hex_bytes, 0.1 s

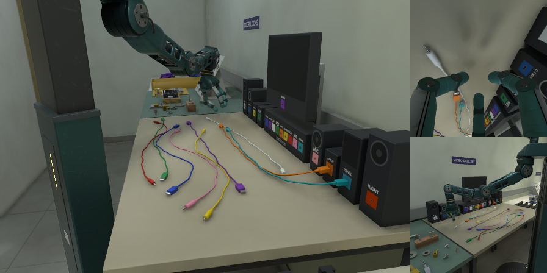R 64 291 1382, 44 86 -24, 85 -49 -21, 38, tips 0 -27 153, 23 14 153, -23 14 153. Base. Camera 1210, -1 30 95, 100 3 0

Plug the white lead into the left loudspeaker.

7F37DD8038797E78C3BE8800800800800800800800800800800800800
